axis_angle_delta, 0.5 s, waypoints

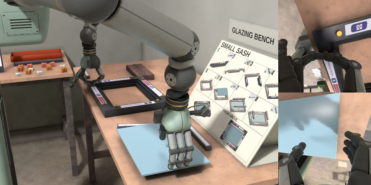R 405 -399 77, 0 20 -98, 2 -98 -20, 99, tips 0 -59 145, 23 58 147, 0 58 147, -23 58 147. L 304 329 35, 1 0 -100, 96 -30 1, 0, tips 0 7 125, 23 -92 137, 0 -5 126, -23 -93 137. Base. Camera 90 -1143 548, 27 90 -35, 96 -29 -1

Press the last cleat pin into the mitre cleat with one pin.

right position: 0.1 0.1 0.0; rotation: -0.62 0.78 0.01 0.1; gripper: 10.0; thumb: 0.0 0.0 0.0; index: 0.0 0.0 0.0; middle: 0.0 0.1 0.0; ring: 0.0 0.0 0.0
left position: 0.1 0.7 -1.6; rotation: 0.31 0.95 0.08 0.6; thumb: 0.0 -1.3 -0.5; index: 0.0 1.1 0.7; middle: 0.0 2.2 -1.2; ring: 0.0 0.8 0.5
base: 0.0 0.0 0.0
